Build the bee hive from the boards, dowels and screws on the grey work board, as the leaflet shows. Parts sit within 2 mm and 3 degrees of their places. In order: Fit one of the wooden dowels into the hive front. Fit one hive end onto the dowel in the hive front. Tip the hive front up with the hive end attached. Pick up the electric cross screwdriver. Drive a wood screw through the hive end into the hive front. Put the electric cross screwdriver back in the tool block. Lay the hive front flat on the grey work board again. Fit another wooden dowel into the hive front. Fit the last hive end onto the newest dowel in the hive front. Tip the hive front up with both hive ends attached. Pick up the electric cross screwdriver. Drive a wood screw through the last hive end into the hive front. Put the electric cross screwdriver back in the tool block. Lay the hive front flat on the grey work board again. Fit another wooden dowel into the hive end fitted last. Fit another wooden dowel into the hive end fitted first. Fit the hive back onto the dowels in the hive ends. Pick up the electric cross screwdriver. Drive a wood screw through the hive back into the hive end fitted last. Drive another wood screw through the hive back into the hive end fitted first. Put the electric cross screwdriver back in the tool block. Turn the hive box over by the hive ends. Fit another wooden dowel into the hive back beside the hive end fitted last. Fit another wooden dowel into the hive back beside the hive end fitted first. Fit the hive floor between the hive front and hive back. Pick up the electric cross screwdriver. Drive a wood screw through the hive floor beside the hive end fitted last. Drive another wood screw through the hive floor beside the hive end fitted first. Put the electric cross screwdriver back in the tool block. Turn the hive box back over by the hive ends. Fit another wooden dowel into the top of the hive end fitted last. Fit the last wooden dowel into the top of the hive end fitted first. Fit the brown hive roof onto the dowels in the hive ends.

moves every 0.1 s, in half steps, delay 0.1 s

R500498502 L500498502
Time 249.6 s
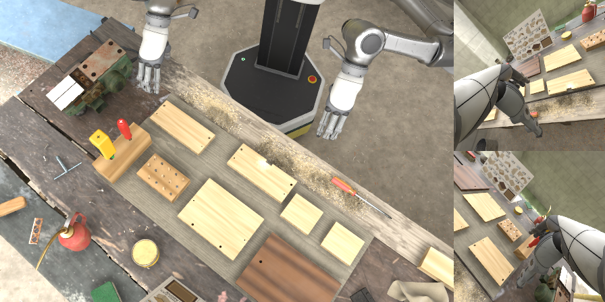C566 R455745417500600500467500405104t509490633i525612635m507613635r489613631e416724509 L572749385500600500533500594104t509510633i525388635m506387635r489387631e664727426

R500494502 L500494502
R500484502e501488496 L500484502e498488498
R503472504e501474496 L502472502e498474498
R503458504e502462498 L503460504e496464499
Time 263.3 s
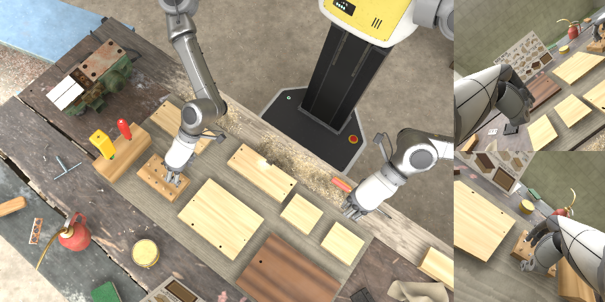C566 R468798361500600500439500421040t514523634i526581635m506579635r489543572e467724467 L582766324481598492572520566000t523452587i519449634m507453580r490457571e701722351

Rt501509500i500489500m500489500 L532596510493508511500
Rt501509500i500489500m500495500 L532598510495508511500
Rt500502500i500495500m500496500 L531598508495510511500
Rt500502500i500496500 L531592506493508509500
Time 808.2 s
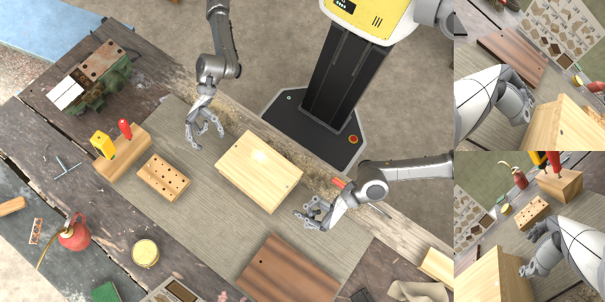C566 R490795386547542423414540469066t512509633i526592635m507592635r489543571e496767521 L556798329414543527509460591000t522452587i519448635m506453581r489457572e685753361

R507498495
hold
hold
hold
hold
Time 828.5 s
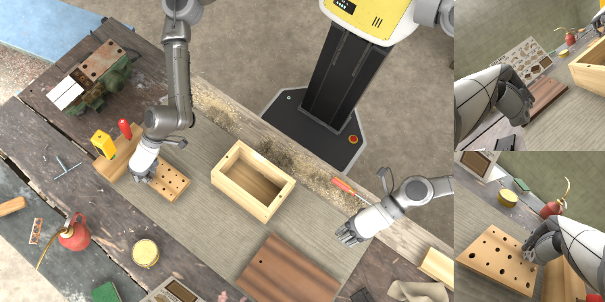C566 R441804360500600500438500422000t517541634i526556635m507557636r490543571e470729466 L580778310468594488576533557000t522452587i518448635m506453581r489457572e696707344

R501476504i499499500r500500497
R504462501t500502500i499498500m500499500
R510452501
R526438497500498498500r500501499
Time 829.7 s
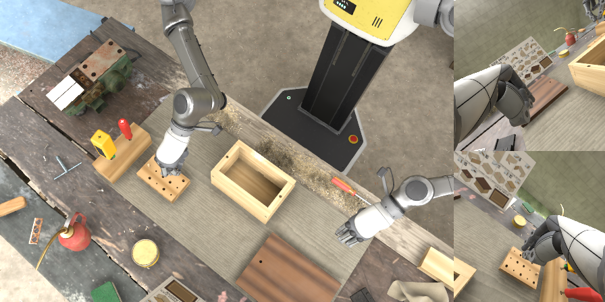C566 R471774354500600500442500418000t517542634i526555635m507557635r490544568e467717462 L580778310468594488576533557000t522452587i518448635m506453581r489457572e696707344

R604498480500494500500e524510452
R605498482500494498500e528512450
R603498483500494498500
R603498483500494500500
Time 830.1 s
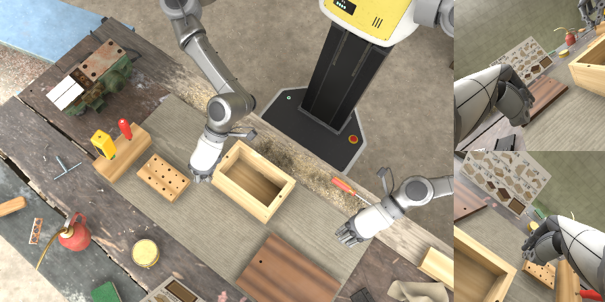C566 R494774349500600500446500416000t517542634i526555635m507557635r490544568e472720452 L580778310468594488576533557000t522452587i518448635m506453581r489457572e696707344

R603498483502494500500
R602498481502494500500e543510442
R602498481500494500500e545508444
R603498483e549510445
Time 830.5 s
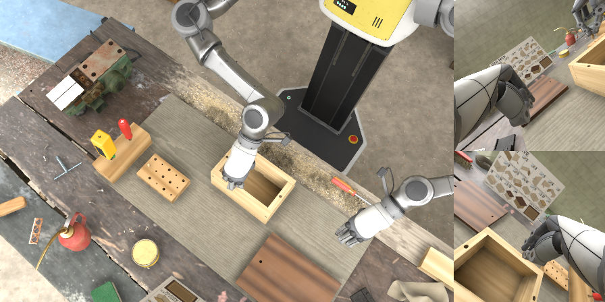C566 R514774345500600500449500414000t517542634i526555635m507557635r490544568e479722443 L580778310468594488576533557000t522452587i518448635m506453581r489457572e696707344

R603498483500496498500e553512445
R593504484500494498500e552512451
R575516488
R548522494498498500500
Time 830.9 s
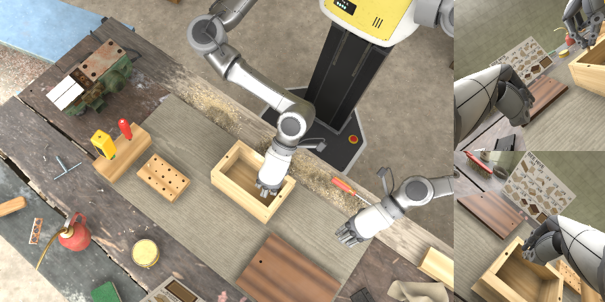C566 R538775340501600500452501412000t517542634i526555635m507557635r490544568e492726430 L580778310468594488576533557000t522452587i518448635m506453581r489457572e696707344

R520520499
R502512502500498500500
hold
hold
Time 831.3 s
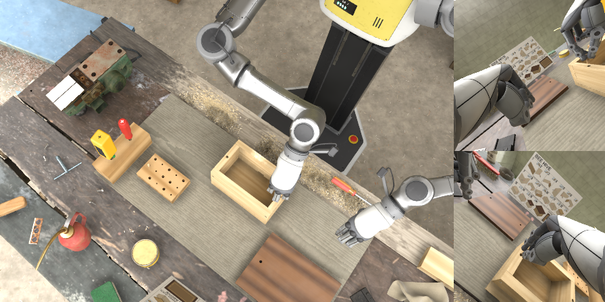C566 R542779339500600500453500412000t517542634i526555635m507557635r490544568e494728429 L580778310468594488576533557000t522452587i518448635m506453581r489457572e696707344

hold
R501502504
R499508504
R498508502
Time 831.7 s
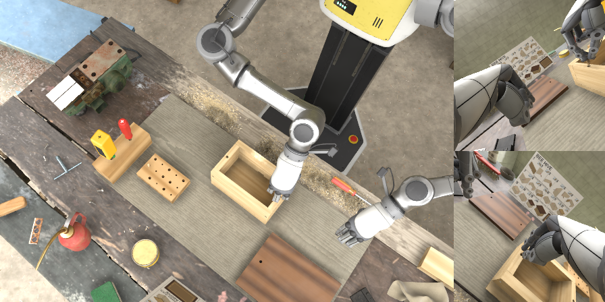C566 R542779339500600500453500411000t517542634i526555635m507557635r490544568e494728430 L580778310468594488576533557000t522452587i518448635m506453581r489457572e696707344

R500506502
R501506504
R499504504
R499502504
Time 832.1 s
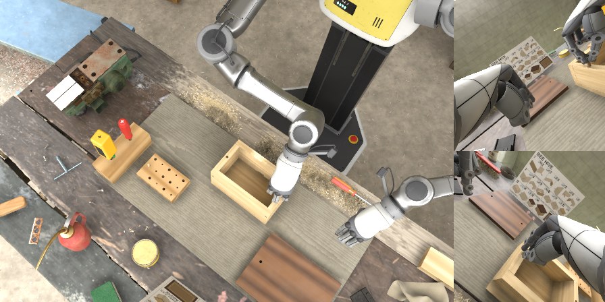C566 R542781339500600500454500411000t517542634i526555635m507557635r490544568e495729430 L580778310468594488576533557000t522452587i518448635m506453581r489457572e696707344

R499502504
R499504506
R501506504
hold
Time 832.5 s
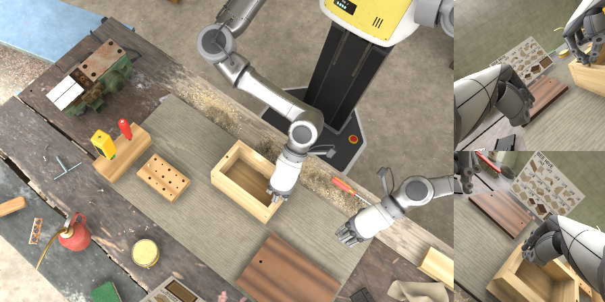C566 R542782340500600500453500411000t517543634i526555635m507557635r490544568e495730430 L580778310468594488576533557000t522452587i518448635m506453581r489457572e696707344

Ri499498500
hold
hold
Rt500499500i500501500
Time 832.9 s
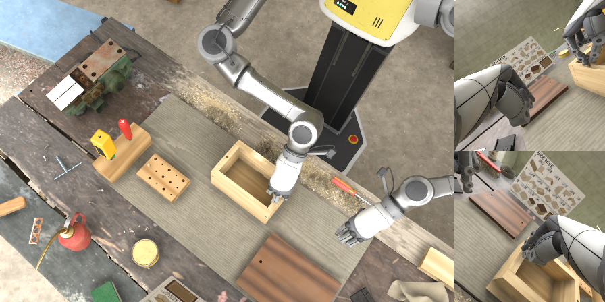C566 R542782339500600500453500411000t517542634i526555636m507556634r490544568e495730430 L580778310468594488576533557000t522452587i518448635m506453581r489457572e696707344

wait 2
Rt500499500i500501500m500501500
Rm500501500
Ri500501500m500500501
Rm500499500
Rt500499500i500501500
Ri500501500
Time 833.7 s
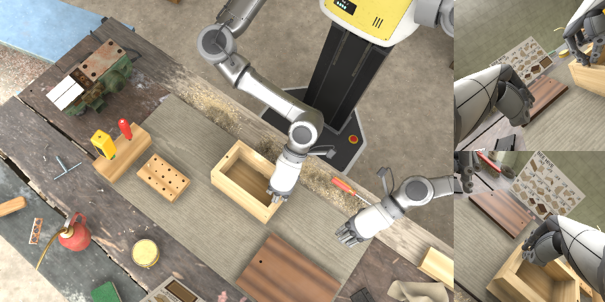C566 R542783339500600500453500411000t517540634i526557636m507556634r490544568e495730430 L580778310468594488576533557000t522452587i518448635m506453581r489457572e696707344

hold
Rt500499500i500501500
Rt500499500i500501500
Rt500498500
Rt500498500i500501500
Rt500497500i500501500
Rt499497500
Rt499497500i500501500
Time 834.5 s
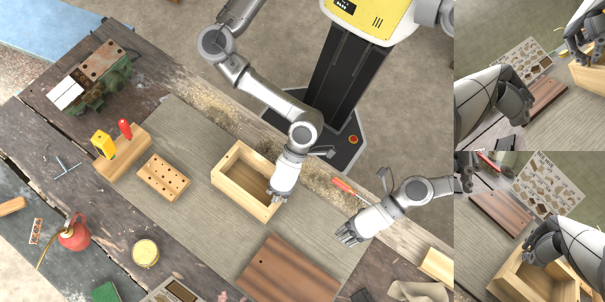C566 R542783340500600500453500411004t516538634i526559636m507556634r490544568e495730430 L580778310468594488576533557000t522452587i518448635m506453581r489457572e696707344

Rt499496501
Ri500501500
hold
Rt500499500i500501500
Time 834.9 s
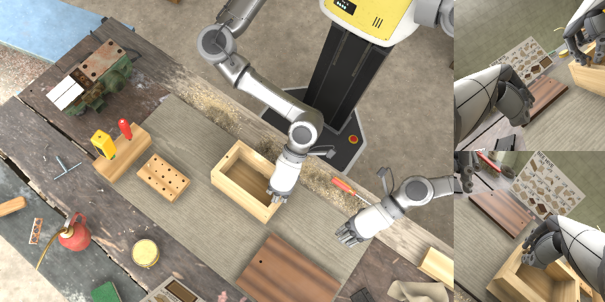C566 R542783339500600500453500411010t515532635i526561636m507556634r490544568e495730430 L580778310468594488576533557000t522452587i518448635m506453581r489457572e696707344

hold
Ri500501500
hold
Ri500501500
R501496504t501505500i500503500m500509501r500499504 L495496507
R501480504t501503500i500504500m500512501 L469494526
R497462504m500512501 L442490548
R483452508500502500500m500505501e484470498 L427486558e442516473
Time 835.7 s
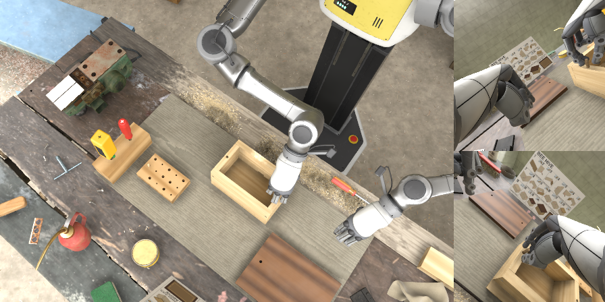C566 R542781340500600500453500411012t516535635i526564636m507563635r490543571e495729430 L577778312468594489576533557000t522452587i518448635m506453581r489457572e694708343

R468452514m500499500 L425486560e438518474
R438472522500504500500 L427486560e434522476
R415502531500504500500 L429488560e431524479
R406516537500504500500 L427488560e425526482
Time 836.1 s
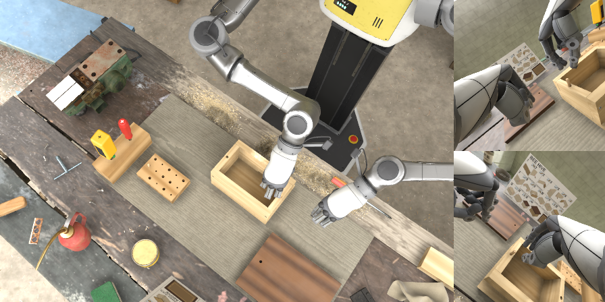C566 R532773343500600500451500413014t516535635i526566636m507567635r490543572e485724436 L560775325468594488576533557000t522452587i518448635m506453581r489457572e678713337

R404516537500506500500 L429488560498498498500e423528484
R406516535500506500500 L437494555e426530490
R404516535500504500500 L445502545e437530494
R406516535500504500500 L469508526e462522499
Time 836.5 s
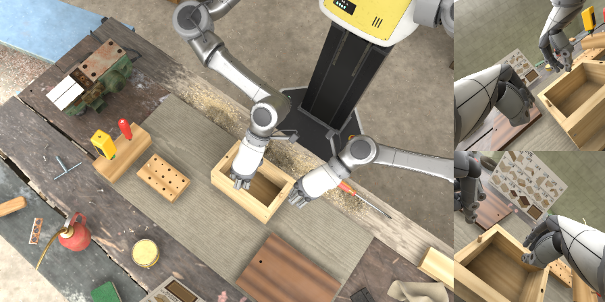C566 R511777350500600500448500414014t516535635i526566636m507566635r490543572e475724450 L545774337469594488575533557000t522452587i518448635m506453581r489457572e663719334

R406516537500506500500 L489510511e486510500
R406516537500506500500 L501506504e496504501
R406516535498506500500 L502500502
R406516535498506500500
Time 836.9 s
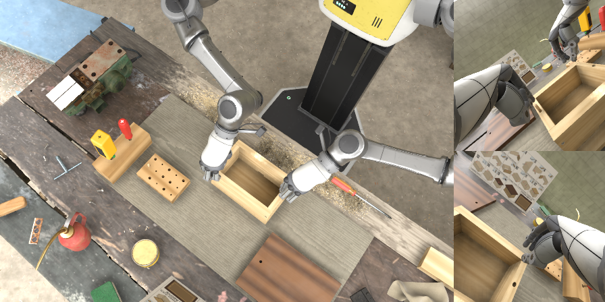C566 R490781357501600500445500416014t516535635i526566636m507566635r490543572e468723463 L542776339469594487575533557000t522452587i518448635m506453581r489457572e661721334

R406516535500504502500
R404518535500504502500e481488543
R406516535500506500500e483484541
R406514535500506500500
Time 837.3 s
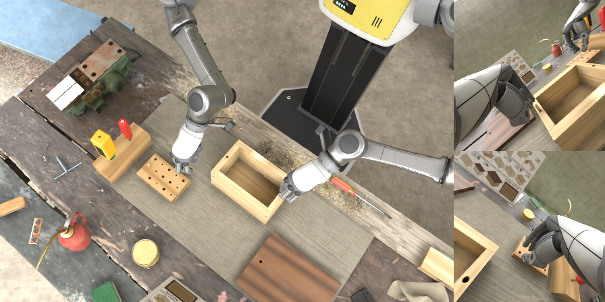C566 R469785365500600500442500418014t516535635i526566636m507566635r490543572e464721474 L542776339469594487575533557000t522452587i518448635m506453581r489457572e661721334

R406514535498506500500
R408518536498506500500
R410518534
R431530525500504502500
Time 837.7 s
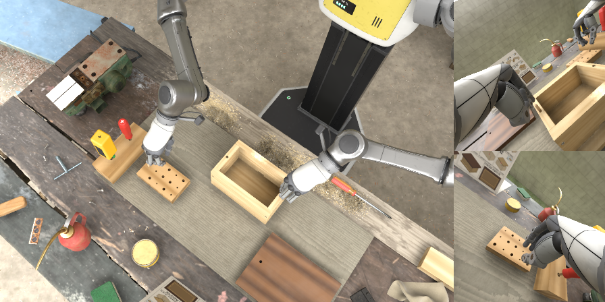C566 R451789371501600500439500421014t516535635i526566636m507566635r490543572e463720480 L542776339469594487575533557000t522452587i518448635m506453581r489457572e661721334

R454542518e506516497
R481538509e507516493
R496522503
hold
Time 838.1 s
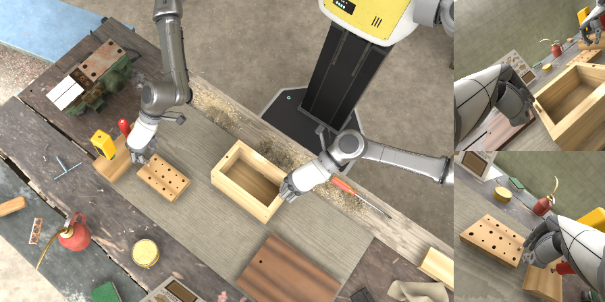C566 R440797375500600500438500422014t516535635i526566636m507566635r490543572e463722481 L542776339469594487575533557000t522452587i518448635m506453581r489457572e661721334

hold
R502498502
hold
hold
hold
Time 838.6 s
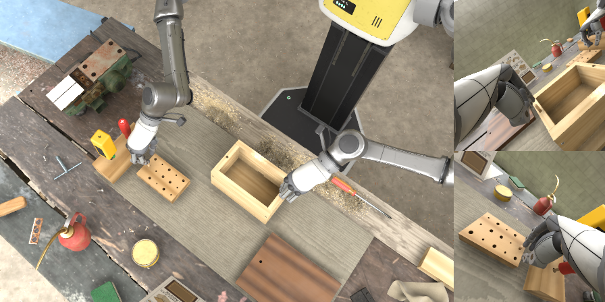C566 R440798375500600500438500422014t516535635i526566636m507566635r490543572e463723481 L542776339469594487575533557000t522452587i518448635m506453581r489457572e661721334

hold
R504498501 L502498500
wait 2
L502498502
hold
L502504502
L504514501500502502500
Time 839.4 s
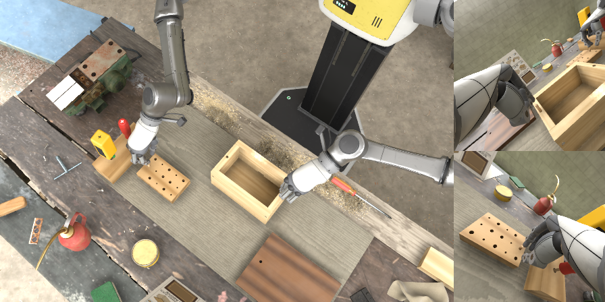C566 R440798375500600500438500422014t516535635i526566636m507566635r490543572e463723481 L542776339469594487575533557000t522452587i518448635m506453581r489457572e661721335

L504520501
L504522501
L502520502
L502524502
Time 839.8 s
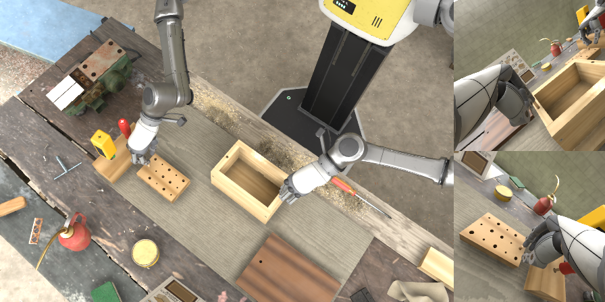C566 R440798375500600500438500422014t516535635i526566636m507566635r490543572e463723481 L543780339468594488576533556000t522452587i518448635m506453581r489457572e662724336

L502528502
L502534502i500501500
L502538502
L502542500
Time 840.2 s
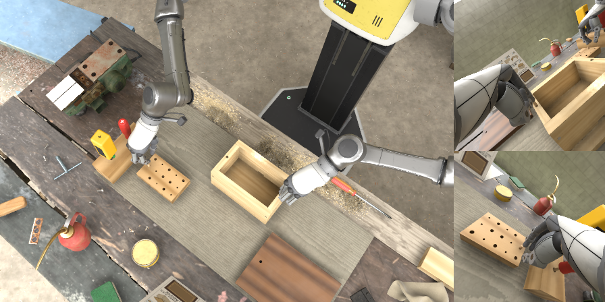C566 R440797375500600500438500422014t516535635i526566636m507566635r490543572e463723481 L543782339467593487575535556000t522452587i518448635m506453581r489457572e662727337

L502546500
L502548502i500501500e493520507
Li500502500
L504532501i500501500
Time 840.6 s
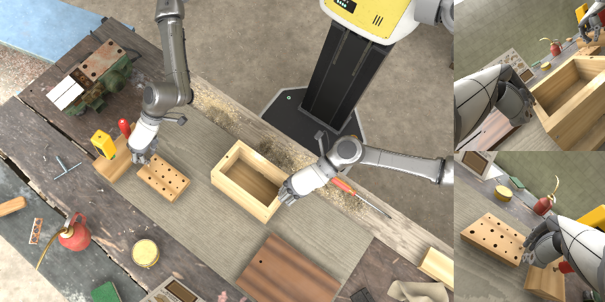C566 R440797375500600500438500422014t516535635i526566636m507566635r490543572e464723481 L542784339466593487575535556000t522452587i519448635m506453581r489457572e662728337

L504514499
L504486499i500501500
L515460492502500498500i500503499
L535438477i500501500e534440485
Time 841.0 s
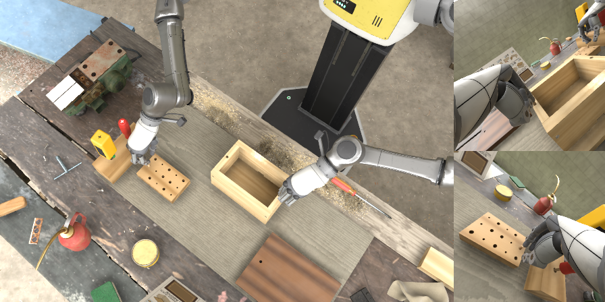C566 R440798375500600500438500422014t516535635i526566636m507566635r490543572e463723481 L543783339467594488575533556000t522452587i519448635m506453581r489457572e662726337

L545442474e541438489
L536462479i500499500
L521482487
L507492493
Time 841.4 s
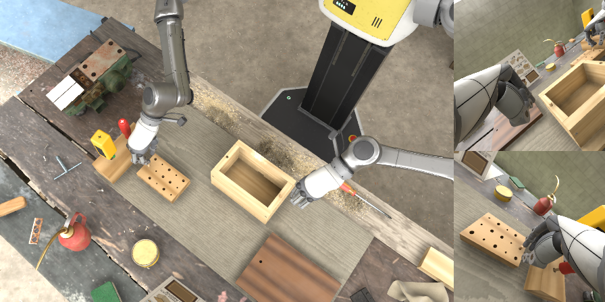C566 R440797375500600500438500422014t516535635i526566636m507566635r490543572e463723481 L550772333468594488575533556000t522452587i519449634m506453581r489457572e671715335

Li500499501
hold
hold
hold
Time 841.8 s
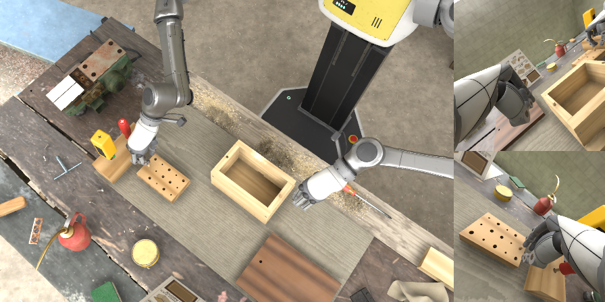C566 R440798375500600500438500422014t516535635i526566636m507566635r490543572e463723481 L551772332468594488576533556000t522452587i519448635m506453581r489457572e671714335

R500504486
R498512472
R499518478
R501520492
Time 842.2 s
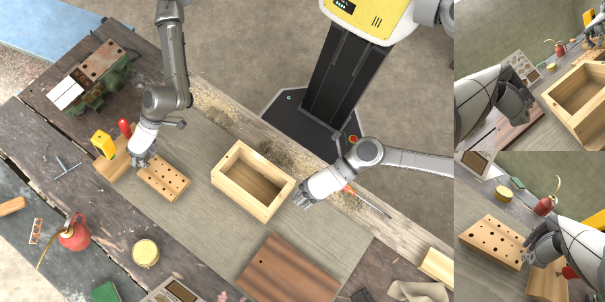C566 R440800371500600500438500422014t516535635i526566636m507566635r490543572e465725477 L551772333468594488576533557000t522452587i519448635m506453581r489457572e671714335

R500518502
R501514504
R502508502
hold
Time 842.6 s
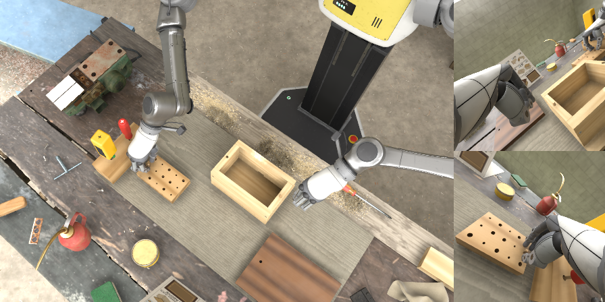C566 R440804371500600500438500422014t516535635i526566636m507566635r490543572e466727476 L551771333468594488576533556000t522452587i519448635m506453581r489457572e671714335

R502500502
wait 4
R500500502
hold
Rt500500499
hold
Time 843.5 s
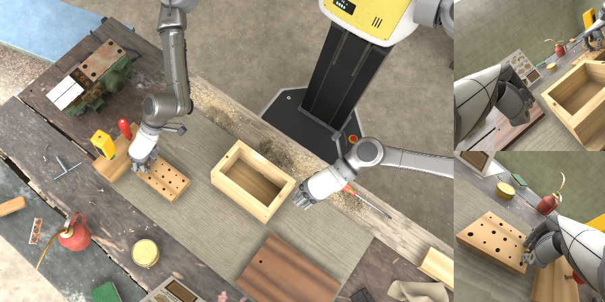C566 R440804370500600500438500422014t516536634i526565636m507566635r490543572e466727476 L551772333468594488576533557000t522452587i519448635m506453581r489457572e671714335

hold
Rt501504500i500496500m500496500
Rt500503501i500494500m500495500
Rm500495500
Rt501504501i499493500m500495500
Rt501505500i499494500m500495500
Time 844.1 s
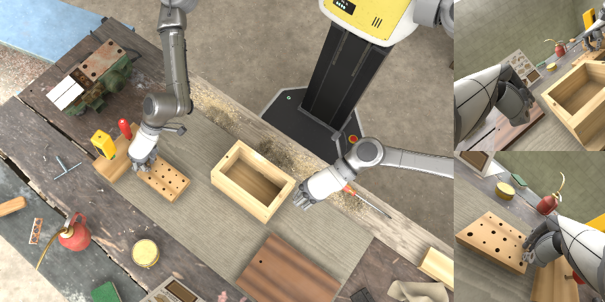C566 R440804370500600500438500422006t517539635i526560636m507561635r490543572e466727476 L551772333468594488576533556000t522452587i519448635m506453581r489457572e671714335

Rt501506500m500495500
R500492502t501504499i500497499m500499499 L484510514
R500478502t501505498i500497499m500499499r500500498 L455530538
R506466501r500500497 L446534547e432548501
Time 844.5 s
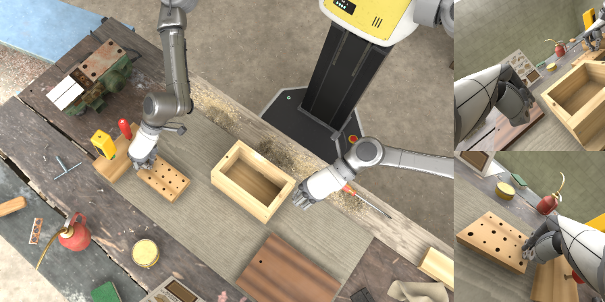C566 R440803371500600500438500422000t517541635i526556636m507558636r490543572e466727476 L549772334468594488576533556000t522452587i519448635m506453581r489457572e670716335

R516460502500498498500 L461524537
R541458503500496498500r500501498 L481510521
R575458502500494500500e493484505 L495502509500498500500
R595460502500492500500e495486505
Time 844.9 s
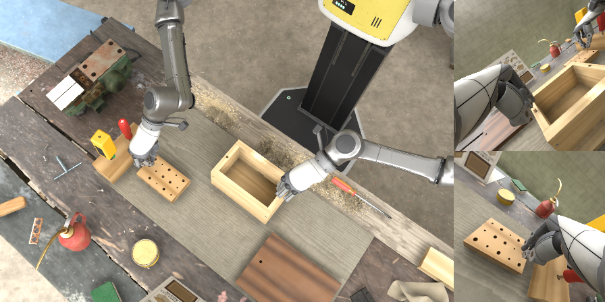C566 R444796371501600500439500421000t517543634i526555636m507558636r490544569e464723478 L540778341468594488576533557000t522452587i519448635m506453581r489457572e660723335

R599462501500492500500e498492498 L504498499500500500500
R599464501502492500500
R599464501502492500500
R601462501500492498500 L500498502
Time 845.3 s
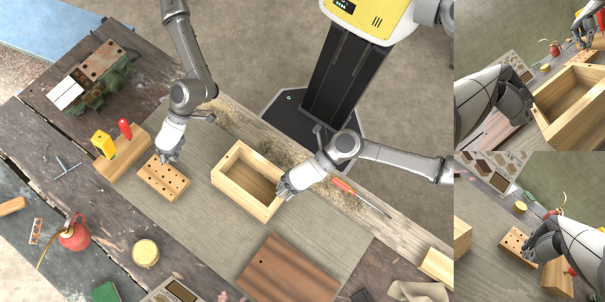C566 R467787371500600499444499417000t517543634i526555636m507558636r490544568e463721479 L540778341468594488575533557000t522452587i519448635m506453581r489457572e659723335

R601462501502490498500
R601462501502490500500e506494467
R599464501502492500500e507494463
R591472502502492500500e509502464
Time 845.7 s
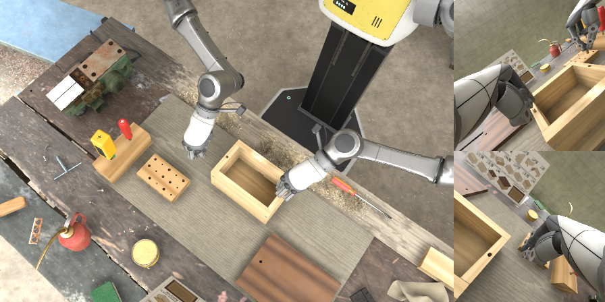C566 R488779371500600499449499414000t517543634i526555636m507558636r490544568e464721474 L540778341468594488575533557000t522452587i519448635m506453581r489457572e659723335

R577490502500494498500e512512470
R553504501500496498500
R522512501
R506512501
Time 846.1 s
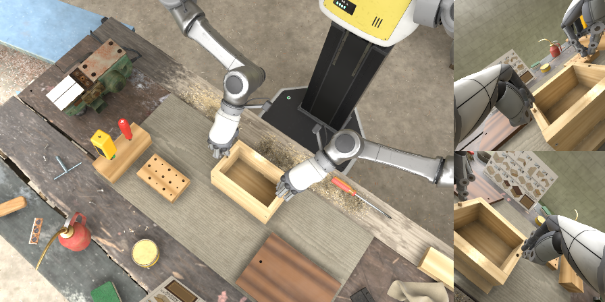C566 R502777371500600499453500412000t517543634i526555636m507558636r490544568e466723470 L540778341468594488575533557000t522452587i519448635m506453581r489457572e659723335

hold
hold
hold
R501502504
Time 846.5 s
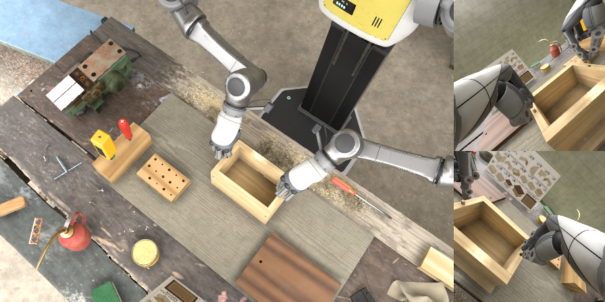C566 R502779371501600499453500412000t517543634i526555636m507558636r490544568e466724470 L540778341468594488575533557000t522452587i519448635m506453581r489457572e659723335

R501506504
R501504504
hold
hold
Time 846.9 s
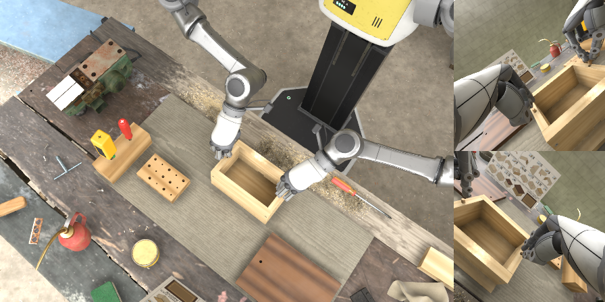C566 R502780371501600500453500412000t517543634i526555636m507558636r490544568e467725470 L540778341468594488575533557000t522452587i519448635m506453581r489457572e659724335

R502504502
R502508500
R502508500
R500506502
R500506502
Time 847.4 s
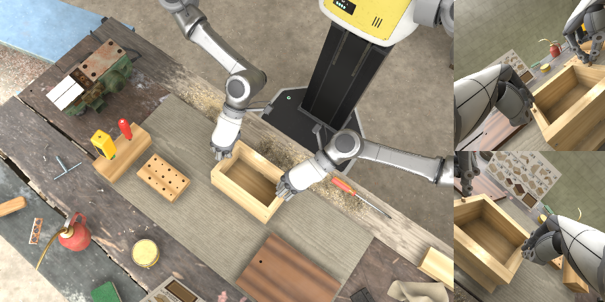C566 R503781371501600500453500412000t517543634i526554636m507558635r490544568e467726470 L540778341468594488575533557000t522452587i519448635m506453581r489457572e659723335

R500504502
R502506502r500500499
R502506502
hold
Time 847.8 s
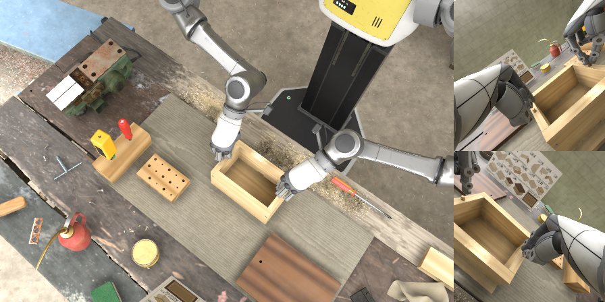C566 R503783371501600500453500412000t518545634i526554636m507557635r490544567e467727470 L540778341468594488575533557000t522452587i519448635m506453581r489457572e659724335

Rt500501500
Rt500501500
hold
hold
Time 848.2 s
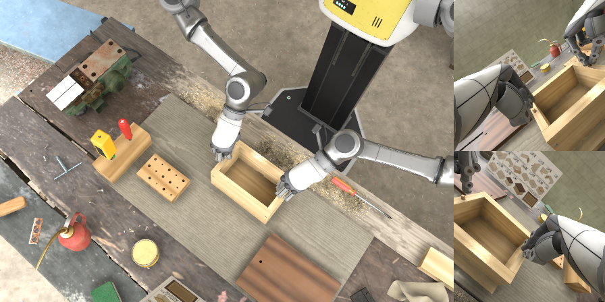C566 R503783371501600500453500412000t517544634i526555636m507557635r490544567e467727470 L540778341468594488575533557000t522452587i519448635m506453581r489457572e659724335

hold
R501494504
R503494506493500505500
R503496506485500508500
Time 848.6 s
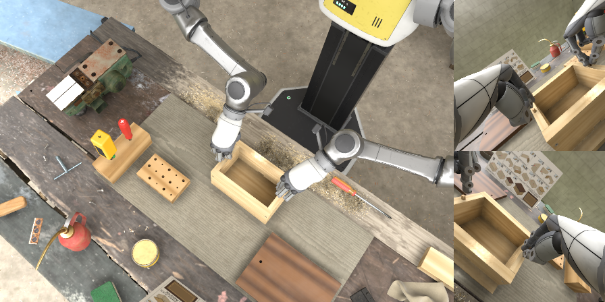C566 R503782371500600499453499412000t517544634i526555636m507557635r490544567e467727471 L540778341468594488575533557000t522452587i519448635m506453581r489457572e659723335

R503500508481500511500
R503500508479500511500
R505500507479500511500
R505500507479500511500e507524521
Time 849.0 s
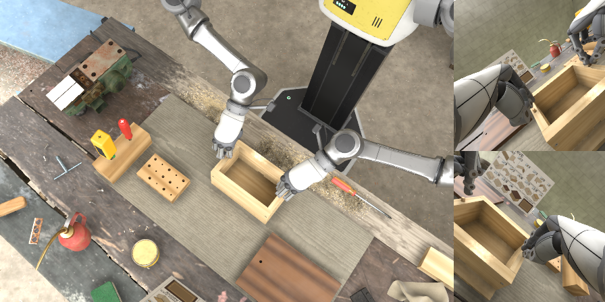C566 R503782371494599487453485413000t518544634i526555636m507557635r490544567e468732475 L540778341468594488575533557000t522452587i519448635m506453581r489457572e659723335

R505502507479500511500
R503504510479500513500
R503502508479498513500
R503502508481498511500
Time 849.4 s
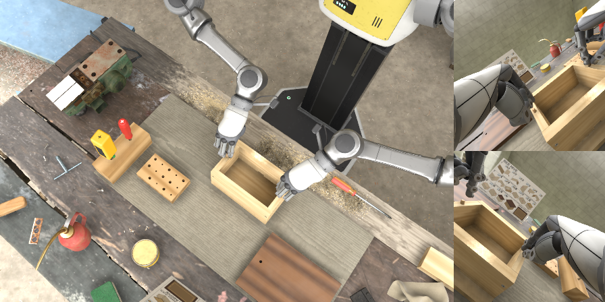C566 R503783372484594470456466417000t518544634i526555636m507557635r490544567e471739481 L540778341468594488575533557000t522452587i519448635m506453581r489457572e659723335

R503502506485500508500
R503500504490500503500
hold
R500500502498500500500
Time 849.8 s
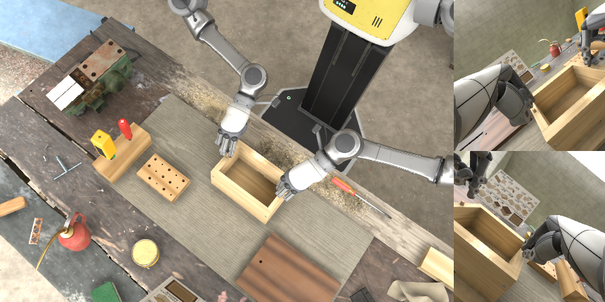C566 R504783373480590462458457420000t518544634i526555636m507557635r490544567e472742484 L540778341468594488575533557000t522452587i519448635m506453581r489457572e659723335

R500500502
hold
hold
R502500502
R502502502
